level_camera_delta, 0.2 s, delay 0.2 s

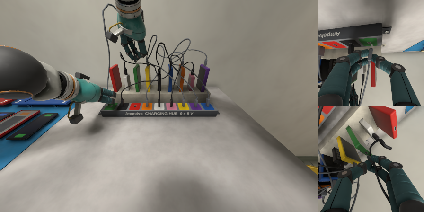R -87 63 446, -9 78 62, -80 -43 42, 0, tips 0 -6 144, 12 7 148, -12 -2 143. L -187 188 344, 12 60 79, -98 -5 19, 1, tips 0 8 144, 12 -11 146, -12 -11 146. Base. Head 0 33. Camera 257, 0 54 84, 100 0 0

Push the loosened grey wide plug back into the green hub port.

R500500500t500528481i500471483m500485491 L502503499510488480499t500469479i500528484m500530483 B500500500 E500500
